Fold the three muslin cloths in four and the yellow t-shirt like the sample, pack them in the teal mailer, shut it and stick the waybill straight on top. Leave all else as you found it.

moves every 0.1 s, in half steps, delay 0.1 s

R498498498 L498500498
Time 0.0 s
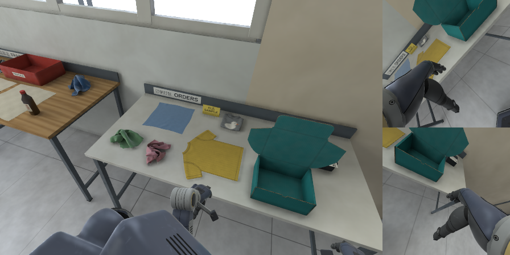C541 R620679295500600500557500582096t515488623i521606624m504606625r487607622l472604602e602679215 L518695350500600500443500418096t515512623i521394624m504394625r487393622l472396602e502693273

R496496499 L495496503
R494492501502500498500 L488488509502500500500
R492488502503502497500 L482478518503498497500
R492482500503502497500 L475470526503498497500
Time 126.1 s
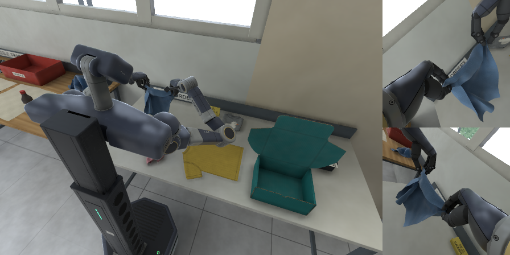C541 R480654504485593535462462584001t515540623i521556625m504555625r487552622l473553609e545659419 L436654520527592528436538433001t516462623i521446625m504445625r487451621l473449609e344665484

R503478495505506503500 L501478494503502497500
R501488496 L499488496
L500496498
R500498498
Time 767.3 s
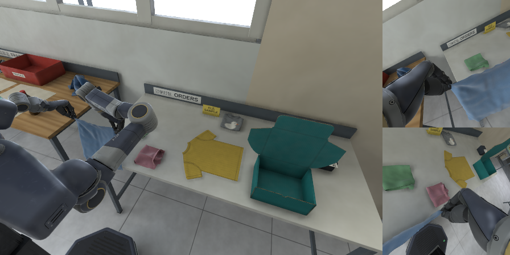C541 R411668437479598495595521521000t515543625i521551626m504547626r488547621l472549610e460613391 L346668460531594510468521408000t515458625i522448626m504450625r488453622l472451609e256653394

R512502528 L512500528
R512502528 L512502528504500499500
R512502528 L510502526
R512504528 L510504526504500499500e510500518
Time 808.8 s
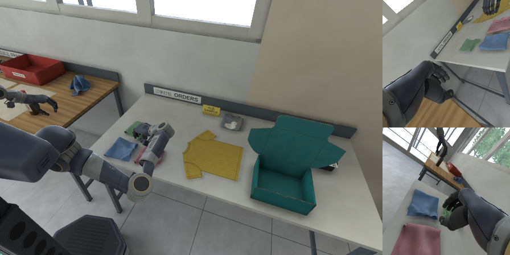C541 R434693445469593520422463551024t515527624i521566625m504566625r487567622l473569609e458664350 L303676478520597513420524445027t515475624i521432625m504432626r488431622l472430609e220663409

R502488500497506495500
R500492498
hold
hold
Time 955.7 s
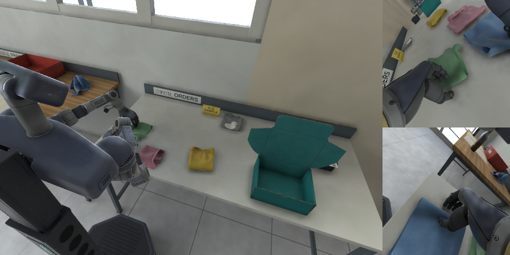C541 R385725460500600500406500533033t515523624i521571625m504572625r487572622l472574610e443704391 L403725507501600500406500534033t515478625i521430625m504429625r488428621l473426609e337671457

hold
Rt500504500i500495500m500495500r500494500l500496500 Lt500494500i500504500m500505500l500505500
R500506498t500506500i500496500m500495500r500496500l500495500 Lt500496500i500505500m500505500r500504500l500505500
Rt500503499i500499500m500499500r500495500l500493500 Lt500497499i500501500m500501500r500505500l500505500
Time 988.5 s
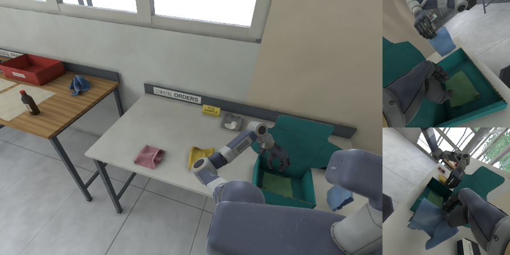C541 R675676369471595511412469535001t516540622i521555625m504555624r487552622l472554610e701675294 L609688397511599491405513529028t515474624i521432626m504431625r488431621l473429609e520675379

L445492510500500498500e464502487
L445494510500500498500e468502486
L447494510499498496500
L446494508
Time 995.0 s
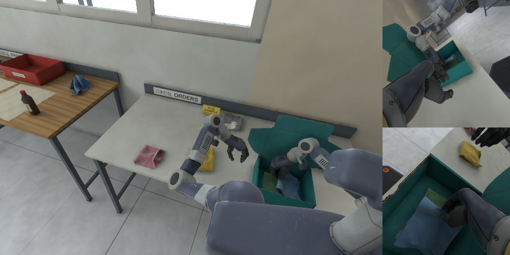C541 R621711399521597485408525531001t516540622i521555625m504555624r487552622l472554610e676665338 L564686407516598490405518526028t515474624i521432626m504431625r488431621l473429609e497677365

R477526505504500509500
R477524507505500511500
R481522506505500511500
R482520504504500509500
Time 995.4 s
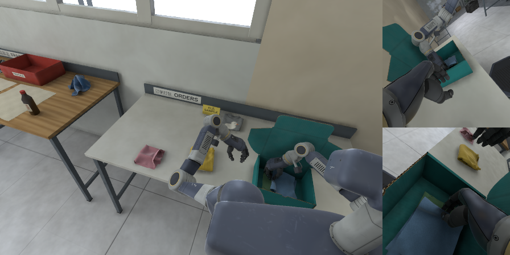C541 R615717401514598488407517532001t516540622i521555625m504555624r487552622l472554610e674670337 L564686407516598490405518526028t515474624i521432626m504431625r488431621l473429609e497677365

R486514501504500507500
R492510500
R498504498500500502500
hold
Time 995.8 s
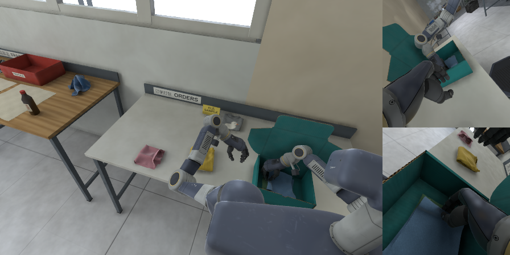C541 R612720402510599490406513532001t516540622i521555625m504555624r487552622l472554610e672673336 L564686407516598490405518526028t515474624i521432626m504431625r488431621l473429609e497677365

R502498498
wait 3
R503498497
hold
R503500497
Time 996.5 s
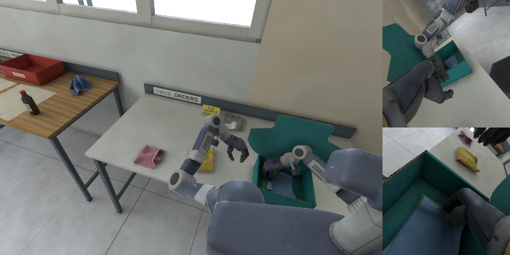C541 R613720402509599489406512532001t516540622i521555625m504555624r487552622l472554610e672673336 L564686407516598490405518526028t515474624i521432626m504431625r488431621l473429609e497677365

hold
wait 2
R499500496
R497500495500500502500
R497502495
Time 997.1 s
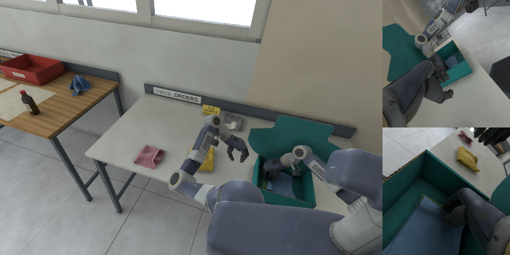C541 R613721402509599489406512532001t516540622i521555625m504555624r487552622l472554610e672673336 L564686407516598490405518526028t515474624i521432626m504431625r488431621l473429609e497677365

R497502497500500502500
R499500496500500502500
hold
hold
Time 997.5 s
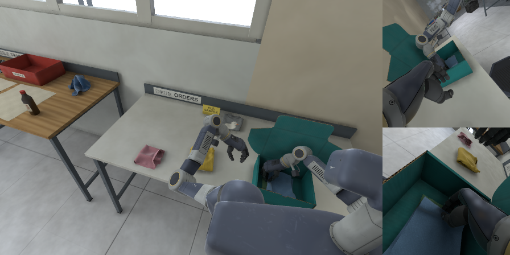C541 R612721402508599489406511532001t516540622i521555625m504555624r487552622l472554610e672674335 L564686407516598490405518526028t515474624i521432626m504431625r488431621l473429609e497677365

hold
Rt500502500i500499499m501500500r500501500l500501500
Rt499496501i500504500m500506501r500508500l500506500
Rt499488502i500511501m500511501r500511500l500514500
Rt499486502i500512501m500512501r500516500l500512500
Rr500511500l500507500
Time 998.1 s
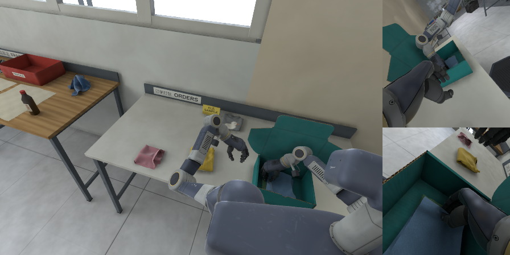C541 R612721402508599490406511532014t515533624i521562625m504562625r487560622l472562610e672674335 L564686407516598490405518526028t515474624i521432626m504431625r488431621l473429609e497677365

Rl500506500
Rt500498500
hold
hold
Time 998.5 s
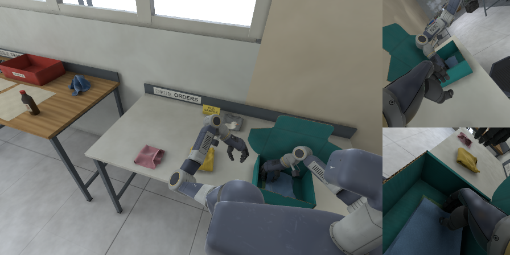C541 R612721402508599490406511532028t515526625i521568625m504568625r487569622l472571610e672674335 L564686407516598490405518526028t515474624i521432626m504431625r488431621l473429609e497677365

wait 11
R498496498502500502500
R494494499503500505500
R492490502502500508500e503498497
R492486502502500510500
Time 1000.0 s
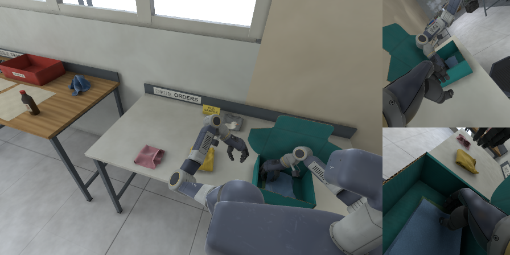C541 R611720402504599491406507532028t515525625i521568625m504568625r487569622l472571610e673674335 L564686407516598490405518526028t515474624i521432626m504431625r488431621l473429609e497677365

R496480501505500511500
R497476497505502511500
R501470496504502507500
R505468495501502504500
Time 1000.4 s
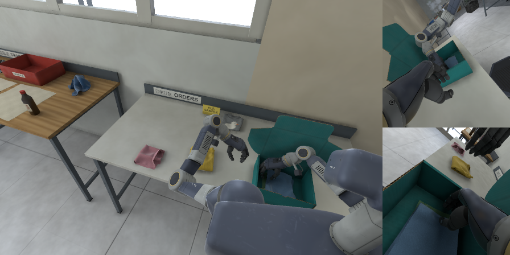C541 R610716403498600494406500533028t515525625i521568625m504568625r487569622l472571610e674675334 L564686407516598490405518526028t515474624i521432626m504431625r488431621l473429609e497677365

R505466495501502504500
R507464492
R508466490500504502500
R508468490500506502500
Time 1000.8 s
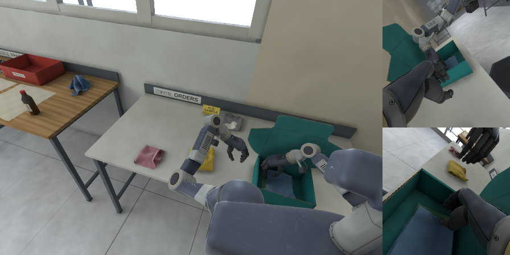C541 R611709402495600494406498534028t515525625i521568625m504568625r487569622l472571610e676674333 L564686407516598490405518526028t515474624i521432626m504431625r488431621l473429609e497677365

R510470490500508502500e517492492
R512470489502512502500e520492489
R512470487502512502500
R513472485500512500500
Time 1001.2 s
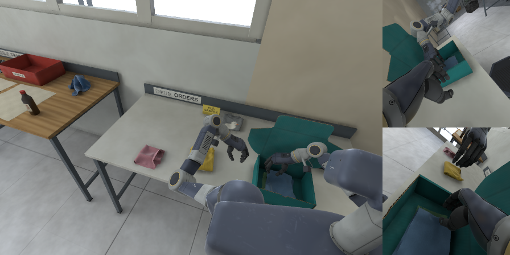C541 R613702400494600496409496541028t515525625i521568625m504568625r487569622l472571610e679673331 L564686407516598490405518526028t515474624i521432626m504431625r488431621l473429609e497677365

R515472484500512500500
R517472484502512500500
R518474482502512500500
R518474482500512500500
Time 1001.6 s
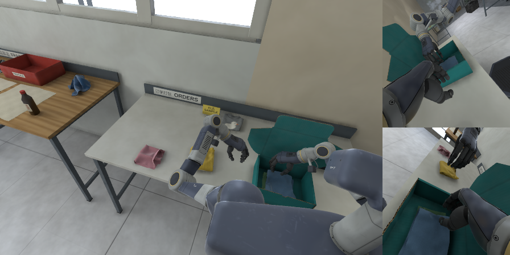C541 R616696397494600497413496549028t515525625i521568625m504568625r487569622l472571610e683672328 L564686407516598490405518526028t515474624i521432626m504431625r488431621l473429609e497677365

R518476482500510502500
R517480482500508502500
R513488487500508500500
R508492490
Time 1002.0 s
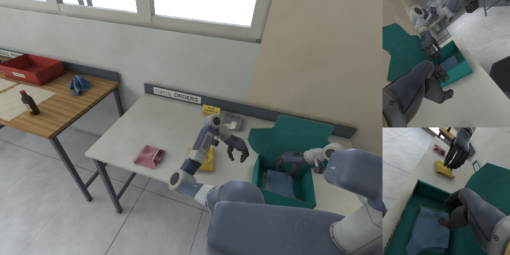C541 R620691393493600498418495557028t515525625i521568625m504568625r487569622l472571610e687672324 L564686407516598490405518526028t515474624i521432626m504431625r488431621l473429609e497677365

R505494493500502500500
hold
hold
R500500498
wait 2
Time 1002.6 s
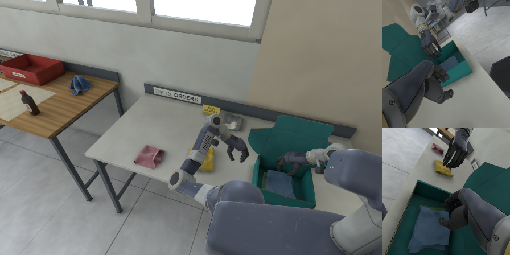C541 R620691393493600498418495557028t515525625i521568625m504568625r487569622l472571610e688672323 L564686407516598490405518526028t515474624i521432626m504431625r488431621l473429609e497677365

R505498495500504500500t500492500i500508500m500508500r500508500l500508500 Lt500503500i500498500m500498500r500497500l500497500
R510498490500508500500t500486500i500514500m500514500r500511500l500513500 L500500498502500502500
R517498484500512498500r500511500l500512499e515500482 L498502498503500503500
R522498481500516498500r500508499e518500478 L497504497
R528496478500522498500 L497504497503500503500
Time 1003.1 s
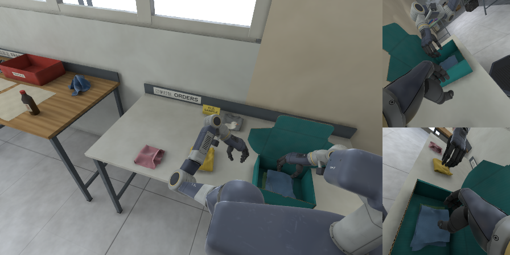C541 R622691391493600498421495562051t515514625i521580626m504580626r487578622l472582610e689673321 L563687407515599491405517526032t515477624i521430626m504430625r488429621l473427609e497677365

R529496473500524498500r500502500l500501500 L498504498503502503500
R531496473500524498500 L496506499503502503500
R531498475500524498500 L496506499503502503500
R531498475500524498500 L496506499503502505500
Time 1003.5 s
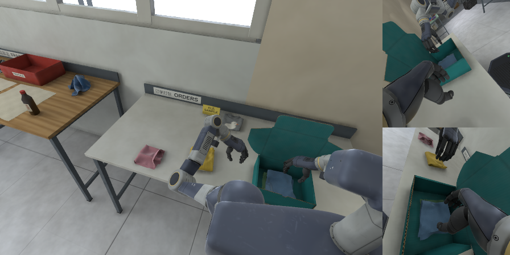C541 R629690386494600500435497576056t515511624i521582625m504582626r487583622l472585609e694675312 L562688407512599493405513527032t515477624i521430626m504430625r488428621l473426609e497677365

R531496473500524498500 L496504499
R529496473500524498500 L498504498503500503500
R529496475500524498500e512500473 L496506499503500503500
R531498475500526498500 L496506499503502505500
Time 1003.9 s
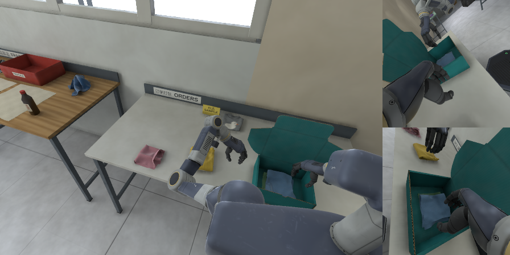C541 R636690380495600500450497587056t515511624i521582625m504582626r487583622l472584609e696677305 L561690408509599495405510528032t515477624i521430626m504430625r488428621l473426609e496677365

R531498475499526496500 L496506499
R531496475498524498500 L495504497503502503500
R531496475498524498500 L495506497503502503500
R529496475500524498500 L496506499503502503500
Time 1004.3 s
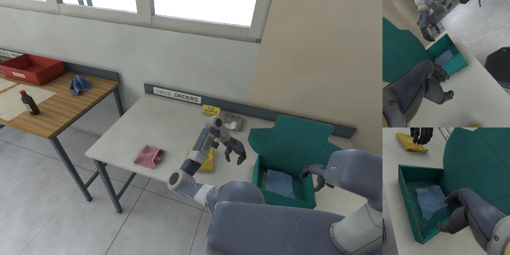C541 R643689375497600500468499595056t515511624i521582625m504582626r487583622l472584609e698678299 L560691408506600496405507530032t515477624i521430626m504430625r488428621l473426609e496677365

R529498473500524498500 L496506499503500505500
R531498473500524498500 L496504499503500505500e494492501
R529498475499524496500 L496504499503502503500
R526498478499522496500 L496504499502502502500
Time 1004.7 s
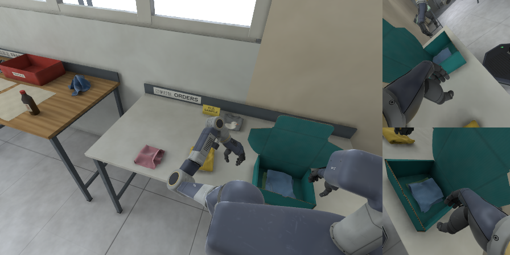C541 R649689370498600501484499599056t515511624i521582625m504582626r487583622l472584609e698679294 L559693408502600498405503530032t515477624i521430626m504430625r488428621l473426609e495676364

R522498481498518498500 L498504498503500503500
R517498484498514500500e505494487 L498504498
R514498489500510498500
R507498492
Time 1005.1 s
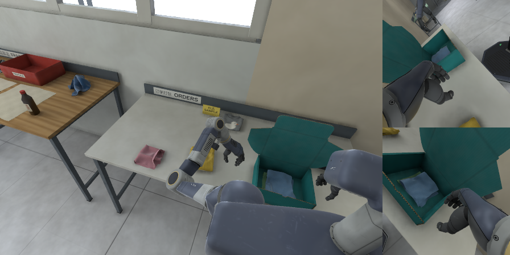C541 R654689366499600500499500600056t515511624i521582625m504582626r487583622l472584609e699679290 L558694408500600500405500531032t515477624i521430626m504430625r488428621l473426609e495676364

hold
hold
hold
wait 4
B500501500
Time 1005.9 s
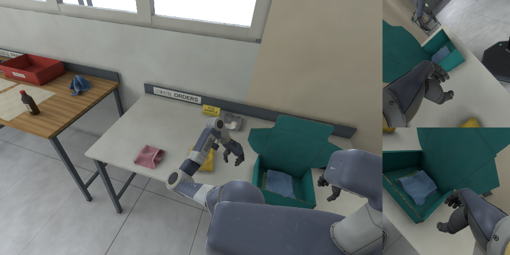C541 R655688366500600500500500600056t515511624i521582625m504582626r487583622l472584609e699678290 L559694408501600500405500531032t515477624i521430626m504430625r488428621l473426609e495676364

B500506500
R498500498 B499514500
B498522500
B498529500
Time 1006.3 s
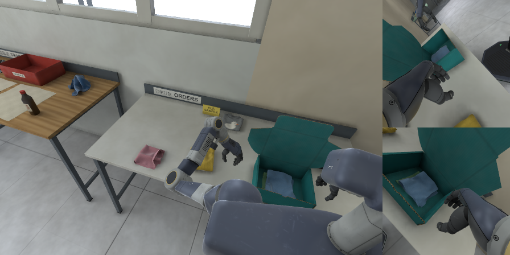C541 R652689367500600500500500600056t515511624i521582625m504582626r487583622l472584609e696679291 L556693409500600500405500531032t515477624i521430626m504430625r488428621l473426609e492676365

B498536500
B498543500
B498548500
B497553500
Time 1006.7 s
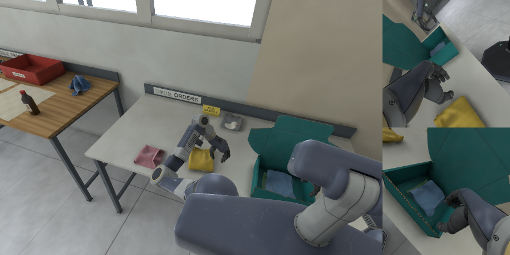C541 R635689372500600500500500600056t515511624i521582625m504582626r487583622l472584609e682679295 L539694414500600500405500531032t515477624i521430626m504430625r488428621l473426609e477676369

B496557500
B496561500
B496565500
B496567501
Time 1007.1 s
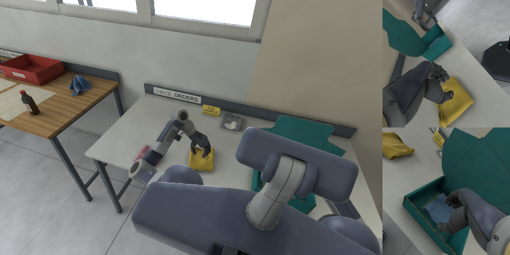C541 R607689380500600500500500600056t515511624i521582625m504582626r487583622l472584609e651679304 L510694423500600500405500531032t515477624i521430626m504430625r488428621l473426609e447676378

R498498500 B496569501
B496570500
B496569500
B496568500
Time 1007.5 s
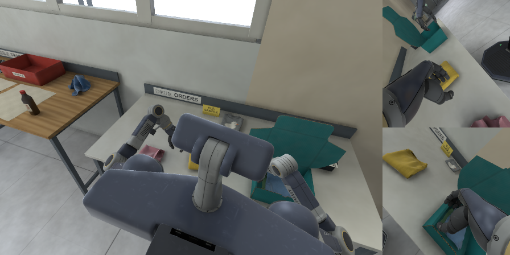C541 R577688389500600500500500600056t515511624i521582625m504582626r487583622l472584609e621678313 L481694432501600500405501531032t515477624i521430626m504430625r488428621l473426609e417676387

B496567500
B497565500
B497561500
B497557500
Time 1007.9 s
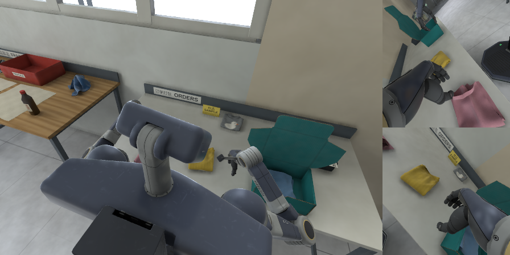C541 R553688397500600500500500600056t515511624i521582625m504582626r487583622l472584609e600678320 L456694439501600500405501531032t515477624i521430626m504430625r488428621l473426609e396676393

B497552500
B497547500
B497541500
B498535500
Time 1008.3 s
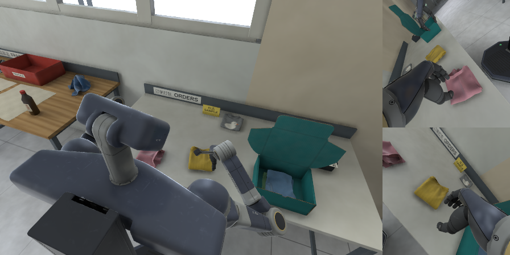C541 R529688403501600500500500600056t515511624i521582625m504582626r487583622l472584609e574678327 L433694446501600500405501531032t515477624i521430626m504430625r488428621l473426609e370676401

B499528500
B499521500
B499513500
B499506500
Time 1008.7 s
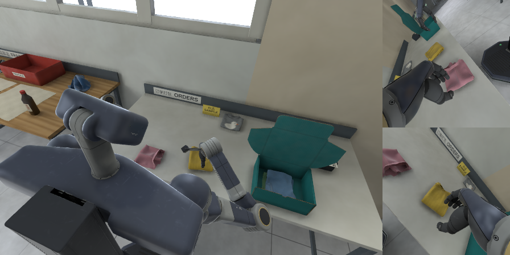C541 R520688406501600500500500600056t515511624i521582625m504582626r487583622l472584609e566678330 L424694449501600500405501531032t515477624i521430626m504430625r488428621l473426609e361676404

hold
hold
hold
hold
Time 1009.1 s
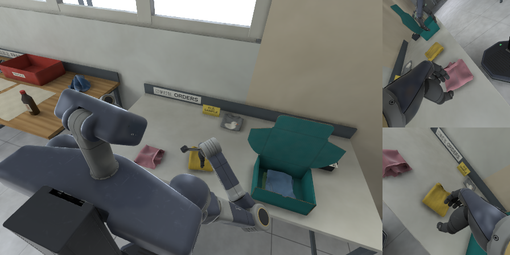C541 R520689406500600500500500600056t515511624i521582625m504582626r487583622l472584609e564678330 L424694448500600500405500531032t515477624i521430626m504430625r488428621l473426609e360676404

R498502502502500500500t500503500i500497500m500497500r500497500l500497500 L500504498
R499506504506502499500t500505500i500495500m500495500r500495500l500494500 L505508497
R502512508510504500500t500505500i500495500m500495500r500495500 L509512496
R503516512512504499500t500505500i500496500m500496500r500496500l500496500 L511516495500502500500
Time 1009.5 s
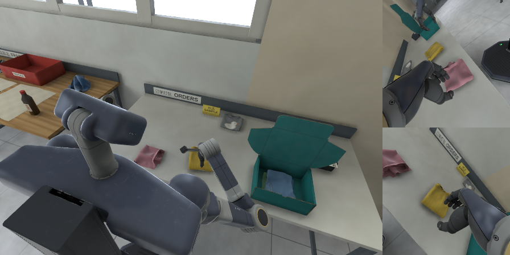C541 R520690408501600504501496600048t515515625i521578625m504578626r487578622l472579609e563681329 L424696448501600500405501531032t515477624i521430626m504430625r488428621l473426609e360677404

R503520514514504499500i500498500m500499500 L513520495
R501524514516504499500t500507499i500496499m500498499 L513524495
R501526514516504499500t500501500i500499500m500499500 L513526495500502500500
R503526514516504500500 L511526495
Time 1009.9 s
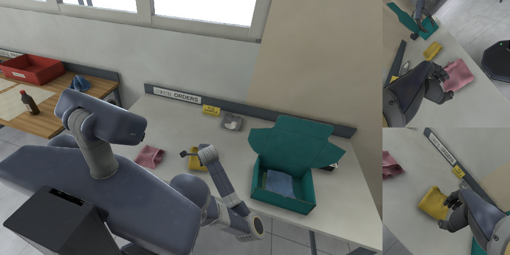C541 R520694411502599513504487599040t515520624i521574625m504576625r487576622l472578609e560686324 L427700448501600500405501532032t515477624i521430626m504430625r488428621l473426609e362679403

R503528514516504500500 L509526496
R503528512518506498500 L509526496502502500500
R502528510518506498500 L509528496
R502530508516504499500e464526459 L507528496
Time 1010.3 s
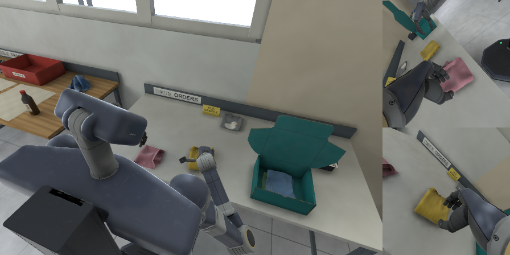C541 R521701415503597526508474596042t515519624i521575625m504575625r487576622l472578609e552694316 L429706447501600500406500533032t515477624i521430626m504430625r488428621l473426609e363682402

R502532508516504499500e464522457 L505526497500502500500
R501530506518506500500e460520458 L503526497
R501530504516506500500e462516459 L502528498
R501532504514504499500e468512466 L500528498
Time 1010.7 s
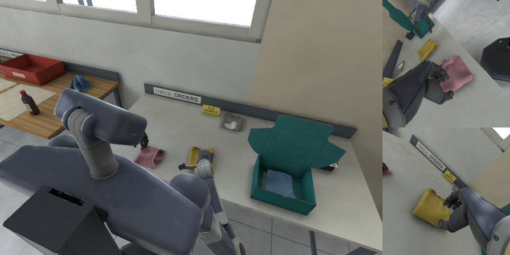C541 R522708418505592539512461591042t515519624i521575625m504575625r487576622l472578609e541700304 L430713447500600500406500534032t515477624i521430626m504430625r488428621l473426609e365685400

R501534504e479506478 L500526498
R503534503 L500526498
R503532503 L500524498
R502528502 L500522498
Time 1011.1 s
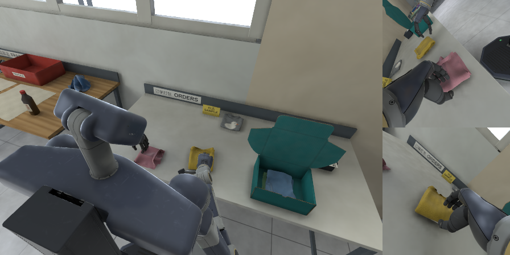C541 R522716419506591542512458590042t515519624i521575625m504575625r487576622l472578609e538701301 L430719447500600500406500534032t515477624i521430626m504430625r488428621l473426609e366687398

R500520500 L500516498
R500514498 L500512498
R500514498 L500512498e498498500
R500514498e508496498 L500512498
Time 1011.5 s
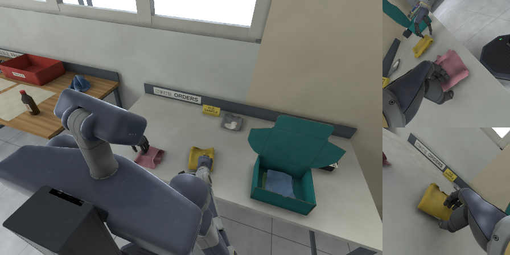C541 R522719419506591542512458590042t515519624i521575625m504575625r487576622l472578609e537701300 L430723447500600500406500534032t515477624i521430626m504430625r488428621l473426609e366688397

R500514498e514492499 L500514498
R500514498e514492499 L500514498
R500508498 L500508498
R500502498
